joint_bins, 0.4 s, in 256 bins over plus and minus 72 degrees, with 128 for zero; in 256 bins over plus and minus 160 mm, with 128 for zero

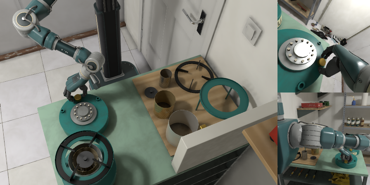R joints 64 58 -87 103 49 -104 141, 472 -341 76, 0 0 -100, -6 -100 0, 40, tips 14 20 124, 24 74 125, 6 74 125, -10 41 60, -22 40 55. Torso joints 804. Base. Camera 1228 -382 1212, -50 23 -84, 38 92 3

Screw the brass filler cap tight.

129 136 124 139 117 140 107 108 128 128 128 128 128 128 128 128 128 128 126 130 128 127 131 128 128 128 128
